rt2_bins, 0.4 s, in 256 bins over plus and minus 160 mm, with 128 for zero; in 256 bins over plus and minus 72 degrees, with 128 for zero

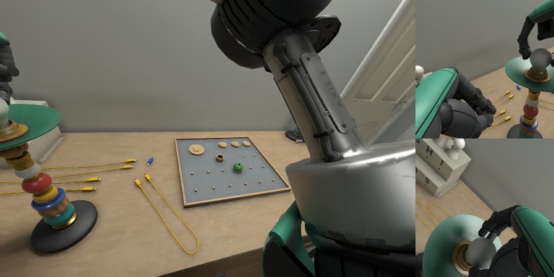R 526 45 345, 1 -2 -100, 96 -28 1, 45, tips 14 16 124, 24 77 125, 6 76 126, -10 43 56, -22 42 51. L 565 209 317, -23 -57 -79, -73 63 -25, 0, tips 13 -41 123, 22 -49 125, 4 -51 125, -12 -51 122, -28 -53 109. Base. Head -41 24. Camera 174 -60 471, 58 -60 -56, -64 -76 15

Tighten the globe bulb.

0 128 129 129 129 129 218 128 128 128 128 128 128 128 128 129 128 128 128 131 128 126 132 128 128 128 128 128 128 255 128 128 128 128 128 128 128 128 128 128 128 128 128 128 128 128 128 128 128 128
